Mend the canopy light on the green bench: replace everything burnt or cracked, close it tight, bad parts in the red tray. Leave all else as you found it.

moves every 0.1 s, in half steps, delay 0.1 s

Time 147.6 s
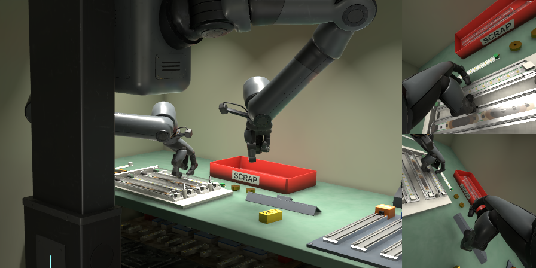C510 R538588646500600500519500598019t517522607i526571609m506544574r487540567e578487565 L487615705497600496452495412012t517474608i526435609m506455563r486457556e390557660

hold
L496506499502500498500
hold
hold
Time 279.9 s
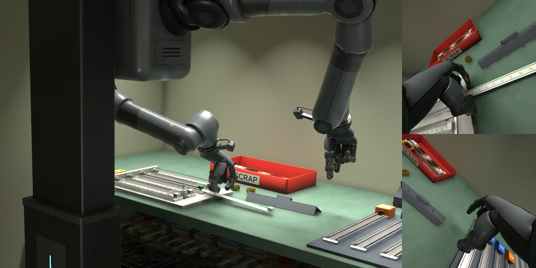C510 R590589624500600500552501586046t517504622i527589624m506544575r487540566e571484534 L516613662495600499451497413016t518476607i526431608m506456574r487460566e425547677

L519470480502502500500e522498499
L535482462506504501500e544504486
L547494452508504501500e556510473
L549500450506504499500e555510467
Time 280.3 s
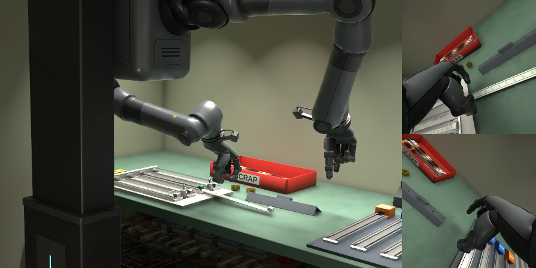C510 R590589624500600500552501586046t517504622i527589624m506544575r487540566e571484534 L520607659495600501450498413016t518476607i526431608m506456574r487460566e429547676

L535502460504502499500e542506473
L521502477502502498500
L507502491
hold
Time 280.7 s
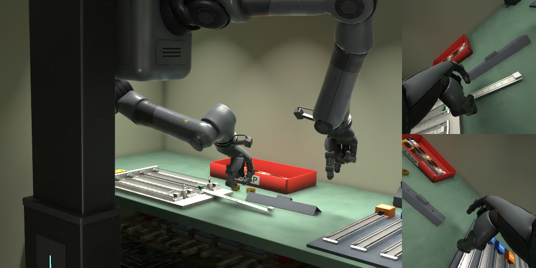C510 R590589624500600500552501586046t517504622i527589624m506544575r487540566e571484534 L528607650495600505448502414016t518476607i526431608m506456574r487460566e438548671

L500500500500500500500
hold
hold
hold
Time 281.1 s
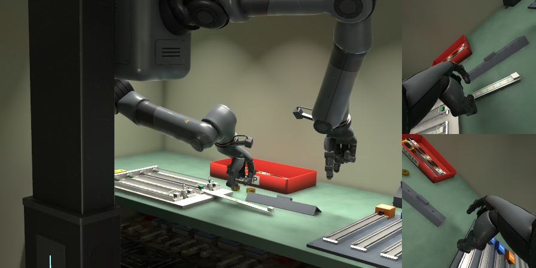C510 R590589624500600500552501586046t517504622i527589624m506544575r487540566e571484534 L528607650496600505448502415016t518476607i526431608m506456574r487460566e439548670

hold
L498500502
hold
L498504502t499501500
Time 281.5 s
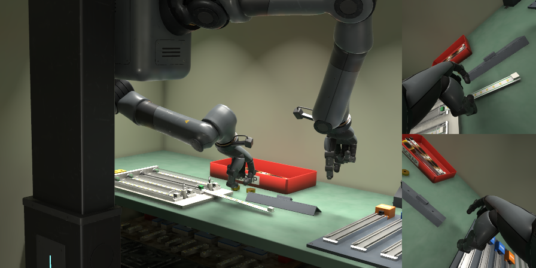C510 R590589624500600500552501586046t517504622i527589624m506544575r487540566e571484534 L528607650496600505448502414016t518476607i526431608m506456574r487460566e439548671

L496512503502502502500
L489526505502504502500
L485538508502506502500
L487540508502504502500
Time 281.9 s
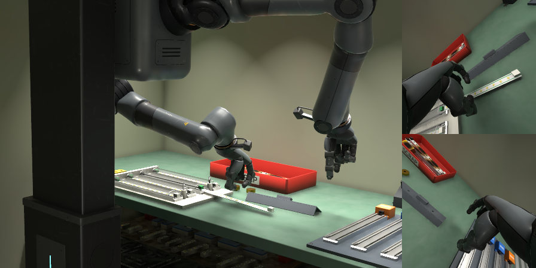C510 R590589624500600500552501586046t517504622i527589624m506544575r487540566e571484534 L527610651494600505447502415017t517477607i526431608m506456574r487460566e438549671

L494534503502502502500
L498528500
L498522500
L498514500
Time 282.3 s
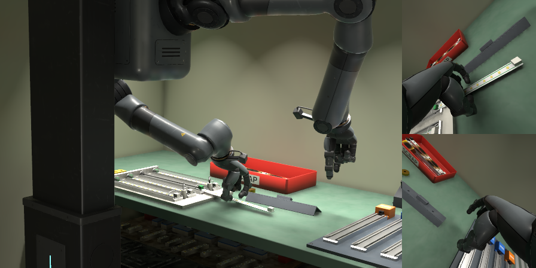C510 R590589624500600500552501586046t517504622i527589624m506544575r487540566e571484534 L525618652493600507445502416017t517477607i526431608m506456574r487460566e437549670

L500506498
L500502500
hold
hold
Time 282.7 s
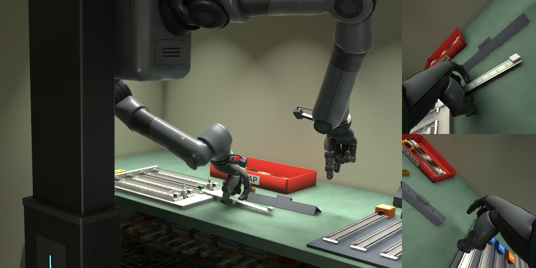C510 R590589624500600500552501586046t517504622i527589624m506544575r487540566e571484534 L525620652493600507445502416017t517477607i526431608m506456574r487460566e437550669

Lt500495500i499504500
hold
Li499504500
Li499504500
Lt500499500i499504500
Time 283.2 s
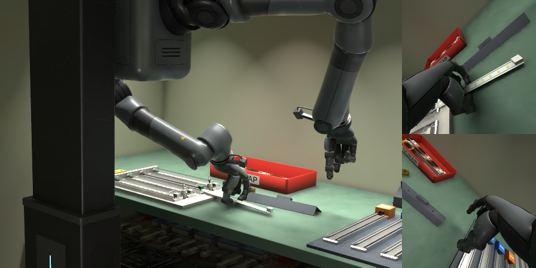C510 R590589624500600500552501586046t517504622i527589624m506544575r487540566e571484534 L525620652493600507445502416011t517473607i526435608m506456574r487460566e437550669

Lt500498500i499504500
Lt500497500i499504500
Lt500497500i499504500
Lt500501500i500501500
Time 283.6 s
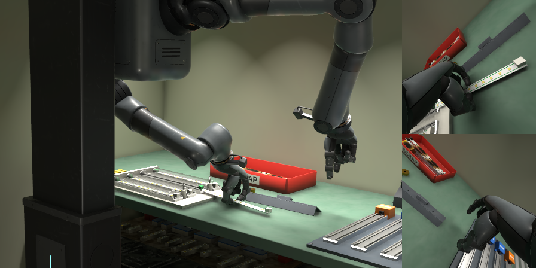C510 R590589624500600500552501586046t517504622i527589624m506544575r487540566e571484534 L525620652493600507445502416007t517471608i525439609m506456574r487460566e437550669

Lt501498498i500502498m500500498r500500498
Lm500500497r500500497
Lt501496499i500503499
Lm500500497r500500497
